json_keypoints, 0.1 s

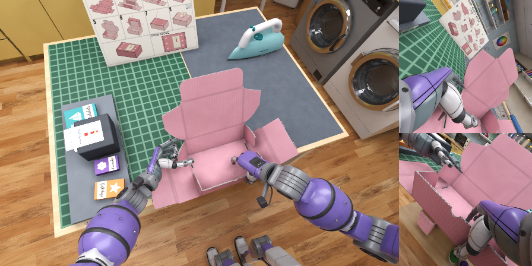R 348 -5 16, 2 1 -100, 96 27 2, 44, tips 15 5 124, 15 86 125, 6 44 73, -10 41 65. L 460 164 79, 3 -100 -5, -96 -4 26, 54, tips 15 0 124, 15 -94 125, 6 -44 74, -10 -40 66. Base. Camera 222 236 719, 40 -19 -90, -32 -95 6
{"right": {"points": [346.1, -6.1, 135.6, 317.3, -13.9, 15.0, 379.2, 3.6, 16.2], "thumb": [15.3, 5.5, 124.2], "index": [15.3, 86.0, 125.0], "middle": [6.2, 43.6, 72.7], "ring": [-10.1, 40.7, 65.0]}, "left": {"points": [455.9, 283.8, 85.2, 424.1, 162.4, 88.5, 495.2, 165.6, 69.2], "thumb": [15.0, -0.2, 124.0], "index": [14.6, -94.3, 125.3], "middle": [6.3, -43.7, 74.1], "ring": [-10.0, -40.3, 66.3]}, "base": [0.0, 0.0, 0.000]}

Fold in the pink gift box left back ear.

{"right": {"points": [347.8, -5.7, 129.4, 316.9, -14.6, 9.5, 377.7, 2.5, 9.2], "thumb": [15.5, 6.3, 124.3], "index": [15.4, 86.1, 125.3], "middle": [6.2, 43.7, 72.2], "ring": [-10.1, 40.7, 64.6]}, "left": {"points": [431.2, 280.1, 91.5, 399.5, 158.7, 94.8, 470.0, 161.8, 75.6], "index": [14.8, -92.5, 125.8], "middle": [6.3, -43.6, 74.7], "ring": [-10.0, -40.5, 65.6]}, "base": [0.1, 0.1, 0.000]}
